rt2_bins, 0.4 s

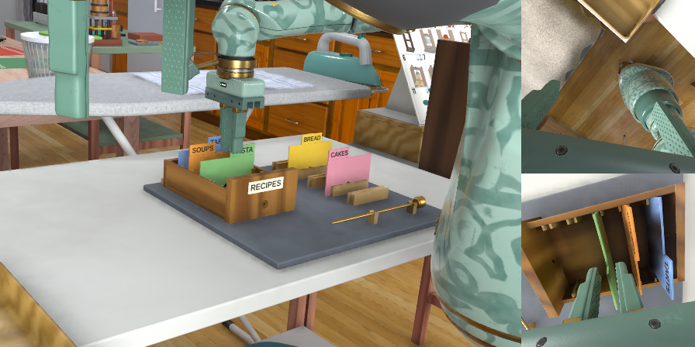R 559 -222 111, -1 0 -100, 90 -43 0, 20. L 324 398 320, 0 0 -100, 0 -100 0, 110. Base. Camera 39 786 407, 40 -87 -29, -90 -43 7

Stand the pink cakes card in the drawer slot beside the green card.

0 81 80 142 128 128 128 191 128 128 128 128 128 128 0 128 128 128
